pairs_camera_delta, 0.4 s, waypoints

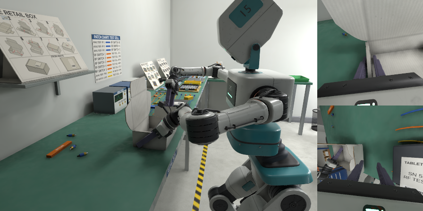R 62 12 1385, -16 90 -40, 37 43 82, 52. L -82 172 1036, -74 56 38, 27 -27 92, 23. Base. Camera 461, -1 -96 -26

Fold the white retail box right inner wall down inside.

R: position x=-20 y=+35 z=-53 rotation rx=+1.0 ry=-4.6 rz=+1.8 | L: position x=-4 y=+9 z=+3 rotation rx=-0.2 ry=-0.1 rz=+1.5 | base forward=+0 left=+0 turn_left=+0.0
